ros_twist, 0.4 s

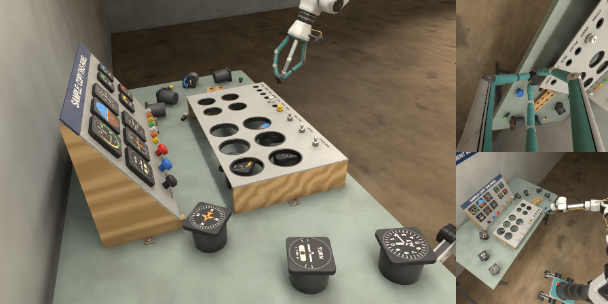R 523 -682 907, 42 -9 -90, 89 -16 43, 22, tips 0 -11 195, 19 7 198, -19 7 198. Base. Camera 1249 390 1392, -35 -78 -53, -89 45 -8

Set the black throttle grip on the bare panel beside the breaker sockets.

twist: {linear: {x: 0.024, y: 0.104, z: 0.066}, angular: {x: 0.00, y: 0.00, z: 0.00}}
gripper: {position: 0.007}
thumb: {thumb_x: 0.000, thumb_y: 0.000, thumb_z: 0.000}
index: {index_x: -0.002, index_y: 0.002, index_z: 0.000}
middle: {middle_x: 0.000, middle_y: 0.000, middle_z: 0.000}
cmd_vel: {linear: {x: 0.000, y: 0.000}, angular: {z: 0.000}}
